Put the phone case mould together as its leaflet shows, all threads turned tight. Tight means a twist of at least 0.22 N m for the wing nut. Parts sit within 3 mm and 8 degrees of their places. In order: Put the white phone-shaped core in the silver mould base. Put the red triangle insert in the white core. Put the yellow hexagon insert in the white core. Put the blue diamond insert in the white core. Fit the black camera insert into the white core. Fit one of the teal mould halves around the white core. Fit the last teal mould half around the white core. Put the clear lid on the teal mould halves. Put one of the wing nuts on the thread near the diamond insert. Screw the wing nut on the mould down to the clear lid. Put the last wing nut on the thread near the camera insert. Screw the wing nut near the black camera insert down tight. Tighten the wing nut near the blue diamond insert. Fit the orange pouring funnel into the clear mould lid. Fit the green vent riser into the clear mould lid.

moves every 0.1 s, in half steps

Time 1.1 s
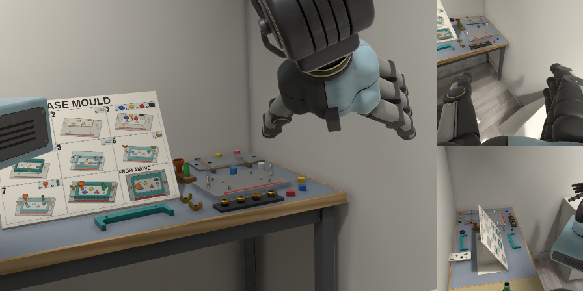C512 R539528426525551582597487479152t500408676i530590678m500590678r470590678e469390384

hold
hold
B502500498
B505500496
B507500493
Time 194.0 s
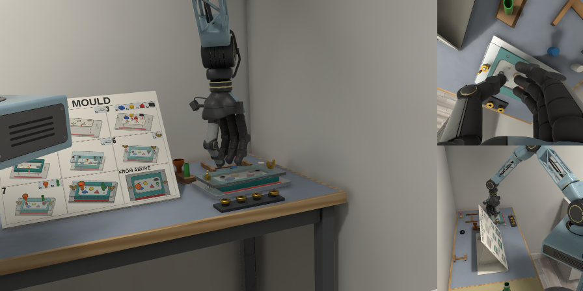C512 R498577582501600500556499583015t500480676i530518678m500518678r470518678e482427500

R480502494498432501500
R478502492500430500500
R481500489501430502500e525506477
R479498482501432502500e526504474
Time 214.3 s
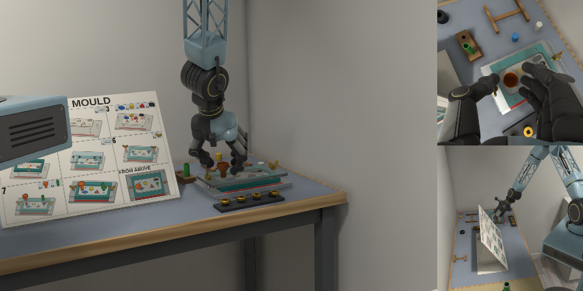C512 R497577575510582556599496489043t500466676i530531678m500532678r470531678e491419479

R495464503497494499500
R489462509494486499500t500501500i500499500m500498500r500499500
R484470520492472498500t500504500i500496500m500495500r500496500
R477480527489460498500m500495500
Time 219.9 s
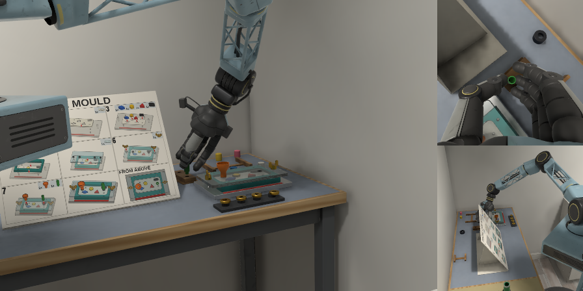C512 R473581599448583522533496594011t500484675i530513677m500518678r470513677e509462486

R507468496496508498500
R518474491494518494500
R532476487490530492500
R543478482489542490500
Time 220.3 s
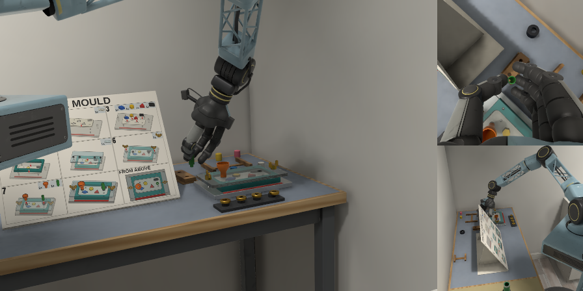C512 R478575597455586525547499588011t500484675i530513677m500518678r470513677e507453484

R550482478488552489500
R553486475490556488500
R556490476490558488500
R556490476492560488500
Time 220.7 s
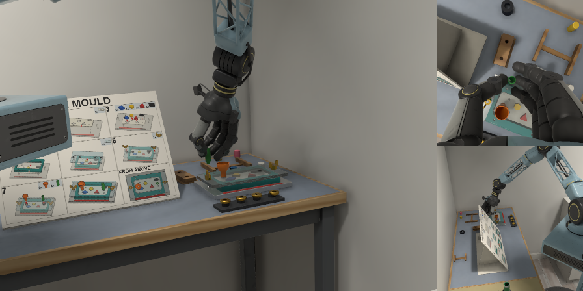C512 R489573593473591532577500564011t500484675i530513677m500518678r470513677e500436483

R554492477496560491500
R554494477499560491500
R556496476503560493500
R554494477506560494500
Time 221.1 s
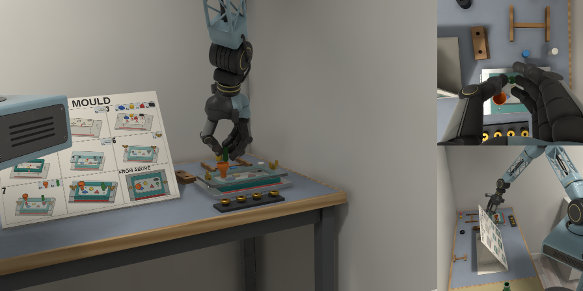C512 R501572589493591540596496526011t500484675i530513677m500518678r470513677e490423485

R556496476510560494500
R556498476513560494500
R554504477514558496500
R553506478515554497500
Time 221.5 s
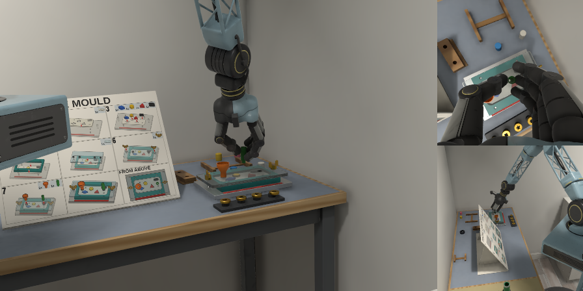C512 R512572584513587547599494485011t500484675i530513677m500518678r470513677e482416489

R545510481516548499500
R535514485513538499500t500504499m500492497
R521514489511524498500
R509512496506512498500
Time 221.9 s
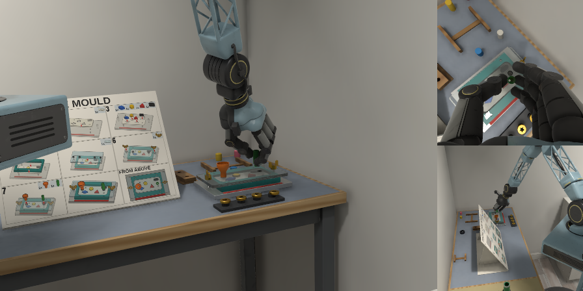C512 R519574581524583550592496462011t500483675i530513677m500518678r470513677e480417491

R503508498
hold
hold
hold
R500500500
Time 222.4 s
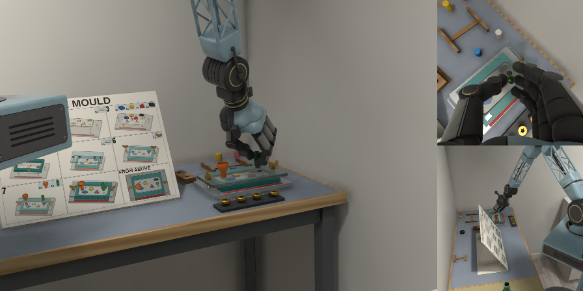C512 R519575581525583550592496461011t500483675i530513677m500518678r470513677e481418491

hold
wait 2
R503500505
R505500511
R507502522
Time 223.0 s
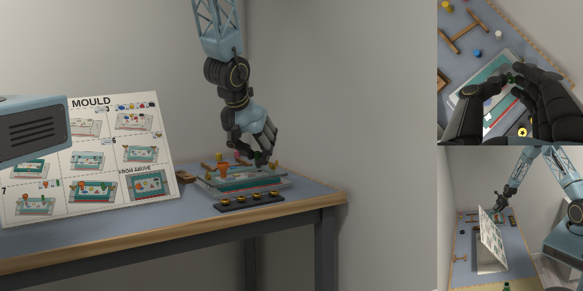C512 R520575582525583550592496461011t500483675i530513677m500518678r470513677e481418492

R509506525
R507512519
R505516511
R500516504
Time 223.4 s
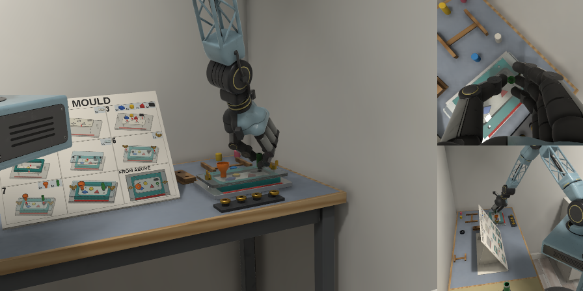C512 R521578586525583550592496461011t500483675i530513677m500518678r470513677e481421495

R499514503
R500510500
hold
R499504498
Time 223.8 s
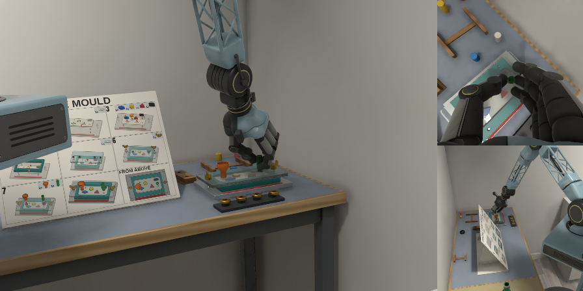C512 R521579586525583550592496461011t500483675i530513677m500518678r470513677e482423495

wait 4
Rt500502499m500496499
R500504500t500501500m500499500
Rt500499500i500501500m500501500r500501500
Rt500499500
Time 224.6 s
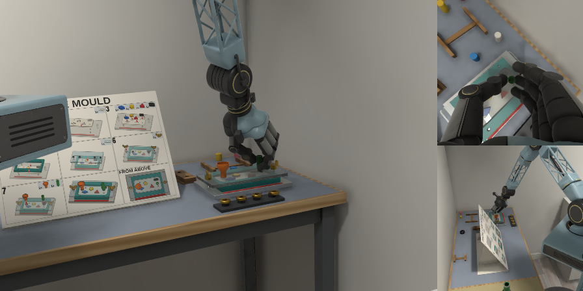C512 R521579586525583550592496461012t500483675i530513677m500519678r470513677e482423496

Rt500498500i500502500m500501500r500502500
Ri500502500m500501500r500502500
Rt500494500i500506500m500505500r500506500
Rt500492500i500509501m500507500r500509501
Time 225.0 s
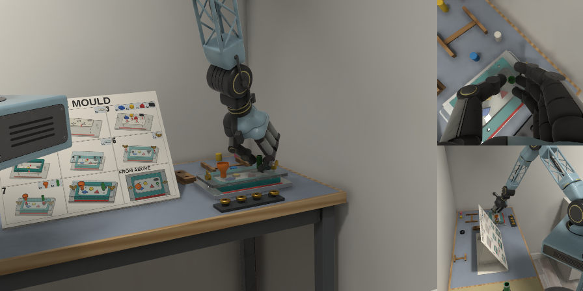C512 R521580586525583550592496461019t500479675i530517677m500522678r470517677e482423496

Ri500509501r500509501
Rt500495500m500502500
Rr500505501
Rm500499500r500504501
hold
Rr500503501
